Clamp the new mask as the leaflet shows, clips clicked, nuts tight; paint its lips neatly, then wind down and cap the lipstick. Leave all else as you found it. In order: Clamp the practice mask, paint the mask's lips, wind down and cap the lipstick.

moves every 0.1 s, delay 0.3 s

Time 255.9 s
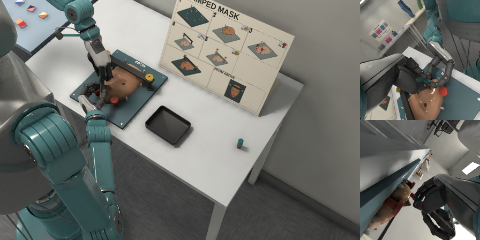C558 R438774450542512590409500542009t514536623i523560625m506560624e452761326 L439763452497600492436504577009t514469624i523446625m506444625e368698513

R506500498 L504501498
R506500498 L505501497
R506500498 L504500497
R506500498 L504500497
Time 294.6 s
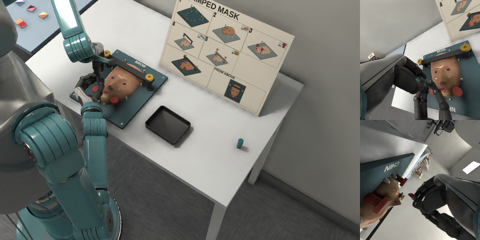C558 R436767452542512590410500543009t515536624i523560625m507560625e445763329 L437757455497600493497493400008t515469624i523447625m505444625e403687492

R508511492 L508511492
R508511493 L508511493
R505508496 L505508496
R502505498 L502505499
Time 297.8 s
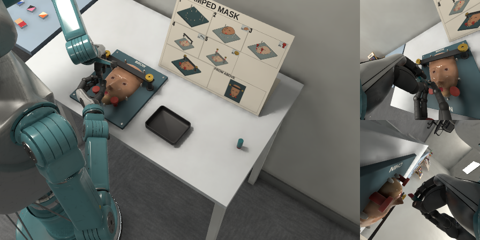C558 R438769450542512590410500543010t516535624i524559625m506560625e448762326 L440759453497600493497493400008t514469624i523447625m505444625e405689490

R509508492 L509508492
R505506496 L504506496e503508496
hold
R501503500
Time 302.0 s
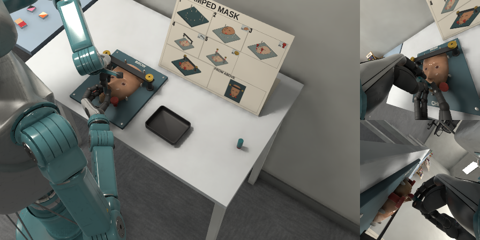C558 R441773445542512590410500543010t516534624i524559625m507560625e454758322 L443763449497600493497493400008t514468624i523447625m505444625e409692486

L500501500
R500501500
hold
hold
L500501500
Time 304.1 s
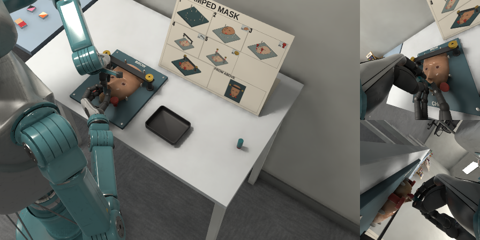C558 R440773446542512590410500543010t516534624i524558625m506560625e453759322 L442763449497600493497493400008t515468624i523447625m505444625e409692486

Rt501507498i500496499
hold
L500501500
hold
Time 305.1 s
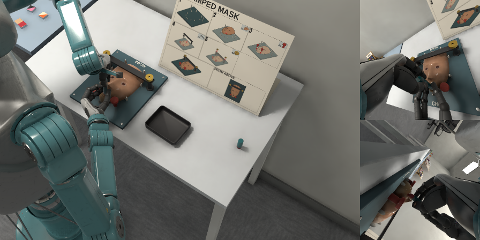C558 R440773446542512590410500543011t516534624i524559625m506560625e453759322 L442763449497600493497493400009t515468624i524446625m507443625e409692486

hold
Rt502505499
Rt501504499i500498500m500500499 L500500501
R500500502 L499500502
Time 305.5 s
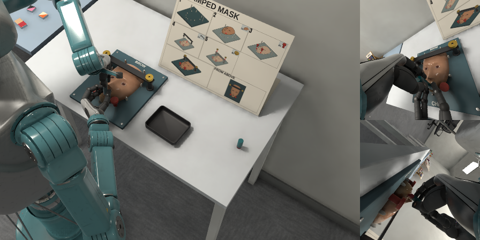C558 R440774446542512590410500543011t515533625i524558625m506560625e453759322 L442764449497600493497493400009t515468624i524446625m507443625e409692486

Rt501503499i500499499
R500500502
hold
Rt501507498i499497499m500499500
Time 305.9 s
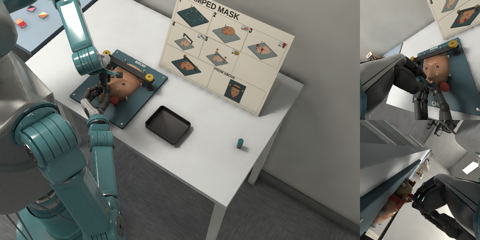C558 R440774446542512590410500543011t516533625i524559626m506560625e453759322 L442764449497600493497493400009t515468624i524446625m507443625e408692486

Rt501511497i499495499m500497500
R499500501t502514496i499493499m500495499 L499500501
R498499501i499494498 L498500501
R497499501t502512496 L498500501
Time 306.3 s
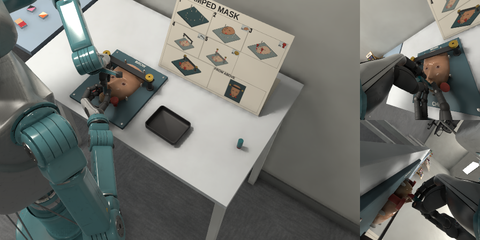C558 R440774446542512590410500543011t516533624i524559625m506560625e453759323 L442764450497600493497493400009t515468624i524446625m507443625e408692486

Rt502509497i499496498m500498499
Rt502508498i499497499m500499499 L499500500
Rt501507498
hold
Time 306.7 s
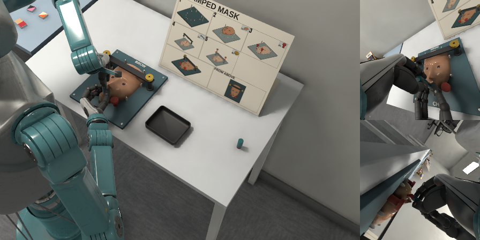C558 R440773446542512590410500543010t515534624i524558625m507559625e452759323 L441763450497600493497493400009t515468624i524447625m507443626e408692487

R500500501t501509498
R501501501m500498500 L501501501
Ri499496499
L501501500
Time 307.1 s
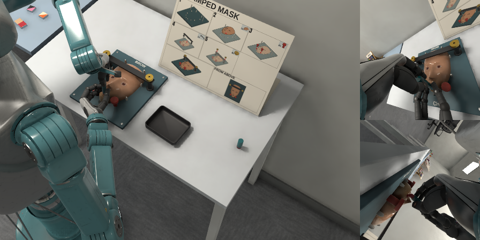C558 R439773446542512590410500543011t515534624i523558625m507560625e452759323 L441763450497600493497493400009t515468624i524446625m507443626e408692487

Rt502507498i500496499 Lt502485495m499511494
Rt502506498i500497499m499499499 L500501500
Rt501505498
R500501501t501503499i500498499m499500500
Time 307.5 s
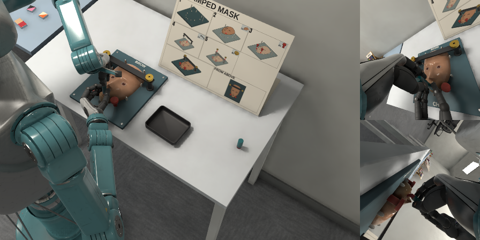C558 R440774446542512590410500543010t515534624i523559625m507560625e452759323 L441763450497600493497493400009t515468624i524446625m507443626e408692487

Rt501505499m500499500 L500502500
Rt502509498i499496499m500498500
R500501500t502512497i499495499m500497499
Rt502511497
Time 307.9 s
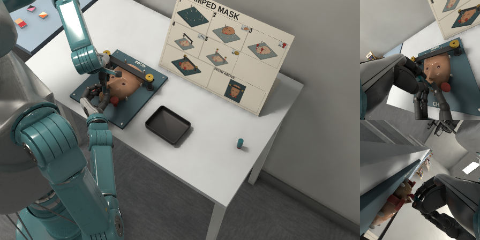C558 R440774447542512590410500543011t515533624i524559625m506560625e452759323 L441764450497600493497493400008t516468624i524446625m507443625e408692487

Rt501509498i499496499
R500501501t501507498m500499499
Rt501505499i500498499
R500501501t501504499m501500500 L500502500
hold
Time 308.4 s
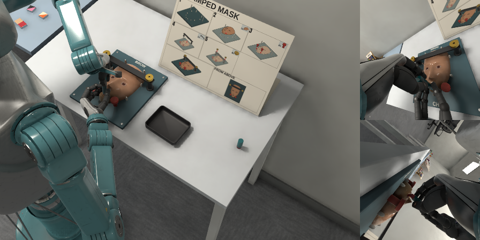C558 R440774446542512590410500543010t515534625i523558625m506560625e452759323 L441764450497600493497493400008t516468624i524446625m507443625e408692487

hold
R500501500t502505499
hold
hold
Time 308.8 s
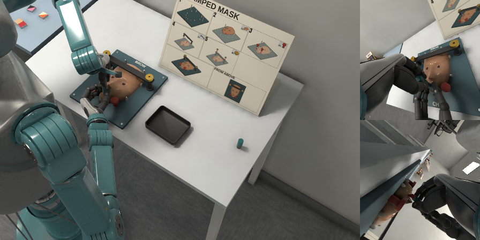C558 R440774447542512590410500543011t515533625i524558625m507560625e453759323 L441764450497600493497493400008t516468624i524446625m507443625e408692487

hold
Rt501504499i500499500
hold
R500499500 L500500501
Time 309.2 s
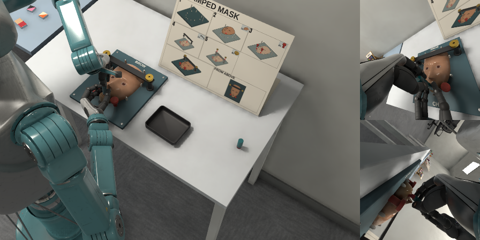C558 R440774447542512590410500543011t515533625i524558625m507560625e453759323 L441764450497600493497493400008t516468624i524446625m507443625e408692487

R500497500t501503499 L500498501
R500494500i499499500 L500495500
R499492500m499500500 L500493500
R496491504e489505503 L496491505
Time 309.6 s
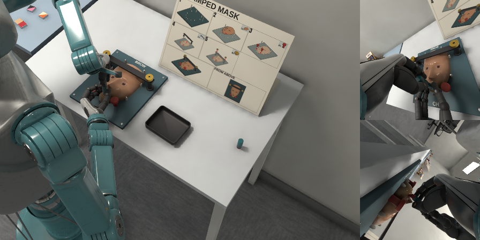C558 R440774447542512590410500543011t515533625i524559625m507560625e453759323 L441764450497600493496493400008t516468624i524446625m507443625e408692487

R491490511t501504499e482510510 L491491511
R488489515t501505499i500497499m500498499e479511514 L488490516e488489513
R488489516e480510515 L488490516
R491492511t500505499 L491493511
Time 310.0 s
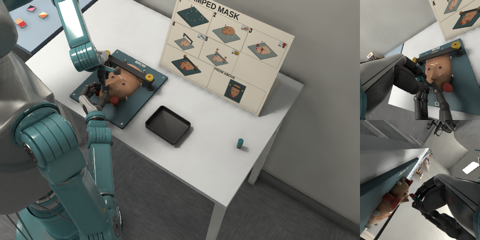C558 R438770449542512590410500543012t516533624i523559626m506561626e448761325 L440760452497600493496493400008t516468624i524446625m507444625e406690489

Rt500504499
hold
Rt500503499 Lt501486496m499511494
Rm500499500
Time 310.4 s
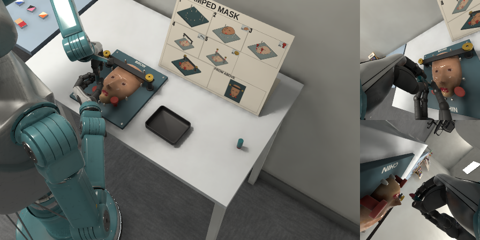C558 R434767453542512590410500543011t516534625i524559626m506560625e443764329 L436757457497600493497493400008t516468624i524446625m507444625e402687493

hold
hold
R499500499t499503499 L500500500
hold
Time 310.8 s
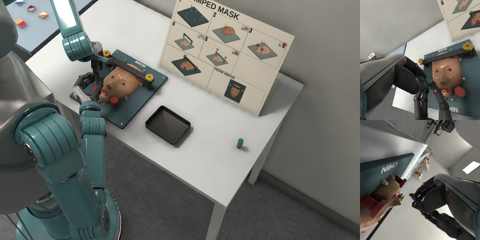C558 R434767453542512590410500543011t516534624i524559626m506560626e443764330 L436757456497600493497493400009t516469624i524447625m507444625e402687493

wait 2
R500500500i500499500
Rt500501500m500499500
Rt500499500i500501500m500501500
Rt500498500i500501500m500502500
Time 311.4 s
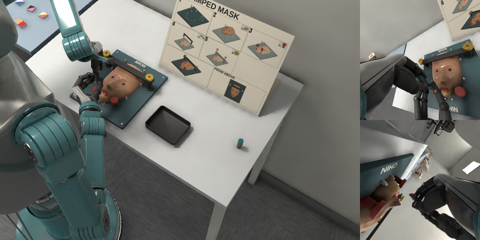C558 R434767453542512590410500543011t516533624i524559626m506560626e442764329 L436757456497600493497493400009t516469624i524447625m507444625e402687493

Rt500498500i500502500m500503500
Rt500497500i500503500m500503500
Ri500503500m500503500
hold
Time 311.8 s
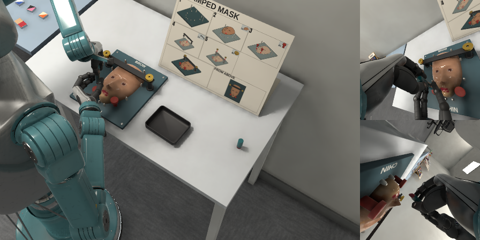C558 R434767453542512590410500543015t516532625i524561626m506562626e442764329 L436757457497600493497493400009t516469624i524447625m507444625e402687493

Ri500502500m500501500 Lt499485496m499510495
hold
hold
hold
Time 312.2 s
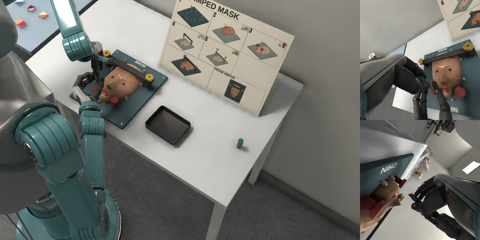C558 R434767453542512590410500543020t515529625i524564626m507565626e442764329 L436757457497600493497493400009t516469624i524447625m507444625e402687493

hold
hold
Rt500501500i500498500m500498500
Rt500502500
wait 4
Rt499503500i500496500m500496500
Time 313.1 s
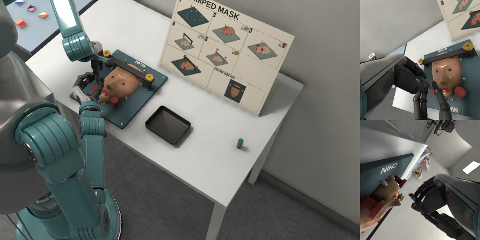C558 R434767453542512590410500543017t516531625i524563626m507563626e442764329 L436757456497600493497493400009t516469624i524447625m506444625e402687493

Rt500505499i499496499m500497499
Rt501513496i499492497m500493497
Rt501510497i499494498m500495498
hold
Rt501512496i499493498m499495498
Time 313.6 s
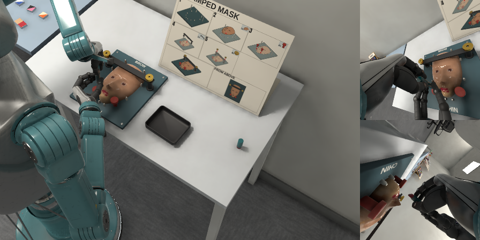C558 R434767453542512590410500543012t515533624i524560626m507561625e442764329 L436757456497600493497493400009t516469624i524447625m506444625e402687493

Rt501511497
Rt501510497i499494498
Rt500509497m500496498
R501501499 L501501499
R506504495t500508497i499495498 L506505495
R510508491m500497499 L511508492
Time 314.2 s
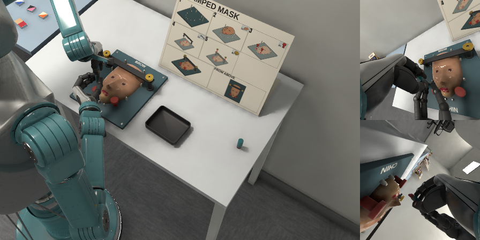C558 R434767453542512590410500543010t515534624i524560625m506560625e442764329 L436757456497600493497493400009t516469624i524447625m506444625e402687493

R513510489t501509497 L513510490
R513511489t501512496i498494498m499496498 L513511489
R513510490t501514496i498493498m499494498 L513511489
R511509491i498492498 L511509491t498485495i499505498m499510496
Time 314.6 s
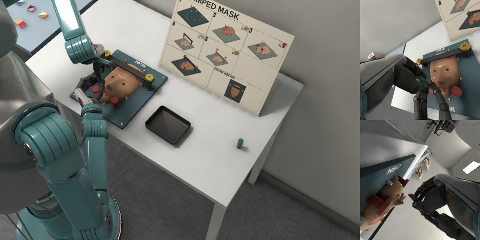C558 R436769451542512590410500543011t515534624i524560625m507560625e446763327 L438759455497600493497493400009t516469624i524447625m506444625e404688491

R506506495m500494497 L506506495
R502505499t501512496m500494497 L501505499
Rt501511497i499493498m500495498
Rt501510497m500496499
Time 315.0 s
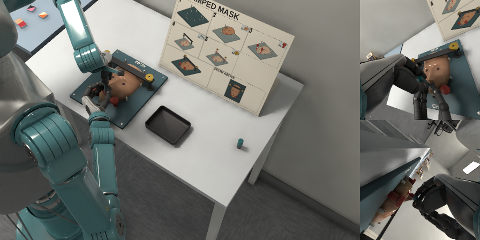C558 R442773447542512590410500543010t515535624i523560626m506560625e454759323 L444763450496600493497493400008t515469624i524447625m506444625e409692486

R500501502t501509497i500495498m500497499 L499501502
R499499503 L498500503
R498498504t501508498i500496499 L497499504
R498497505 L497498504
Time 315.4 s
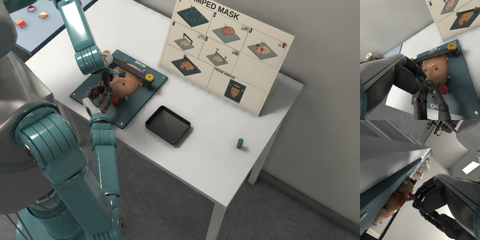C558 R442774447542512590410499543010t515534624i523559625m506559625e455759323 L444764450497600493496493400008t515469624i524447625m506444625e409692486

R497497505t501509497 L497498504
R497498504i499497499 L496498503
R496499504t501508498m500498499 L496499503
R496499504t501508498 L496500503t501486496m500512494
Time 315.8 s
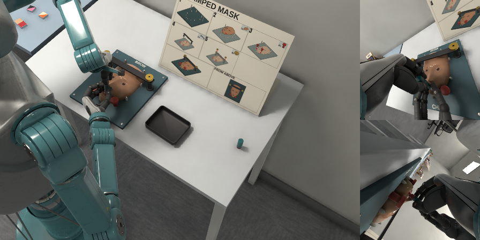C558 R441773448542512590410500543011t515534624i524559625m506560625e453760324 L443763451497600493497493400008t514468624i524447625m506443626e408692487

R496499503t501509498m500497499 L497500502
R497499502t501510497 L497500502
R498497502 L499498501m498511494
R498495502 L498495501
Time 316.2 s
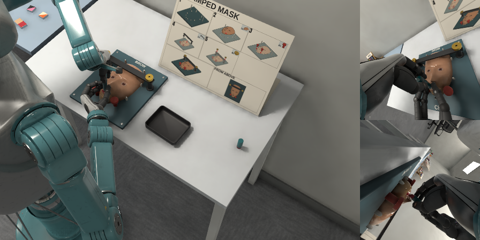C558 R440772449542512590410500543011t514533624i524559625m507560625e451761325 L442762453497600493497493400008t514468624i524447625m506443626e407691489

R495492504t501508498 L494492504
R491490507 L490491507e492490508
R489490509 L489491508
R490491507e482506508 L490492507
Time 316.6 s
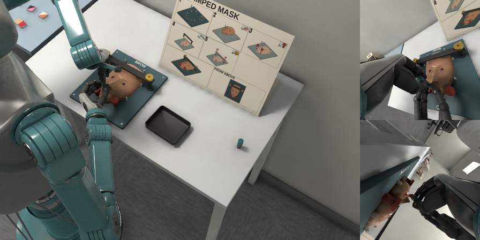C558 R439771450542512590410500543010t515534624i524559625m507560625e449762326 L440761453497600493497493400008t514469624i524447625m506444625e405690490

R494495504 L494495504
hold
Rt501507498i500497499m499498499
hold
